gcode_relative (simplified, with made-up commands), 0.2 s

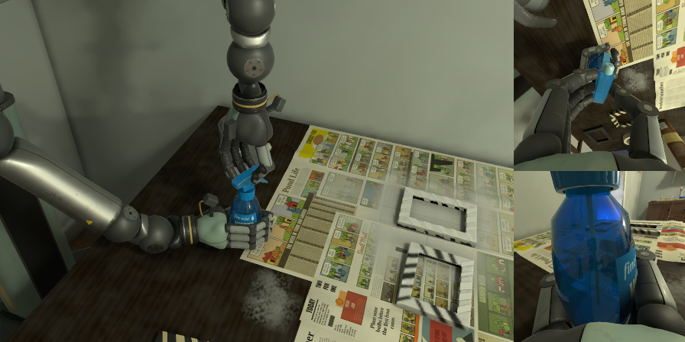R 616 63 802, 84 54 -1, 54 -84 0, 8, tips 0 -17 141, 23 9 143, 0 9 143, -23 8 143. L 580 47 939, -1 -1 -100, 91 -42 -1, 16, tips 0 22 145, 23 -9 146, 0 -12 146, -23 -15 147. Camera 819 -552 1464, -27 73 -63, 93 36 2

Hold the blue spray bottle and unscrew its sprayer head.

T1 G91 G1 X0.0 Y0.0 Z0.0 A0.0 B0.0 C0.0 S0.0
T2 G91 G1 X-1.5 Y-0.6 Z0.1 A0.4 B0.2 C10.9 S1.0
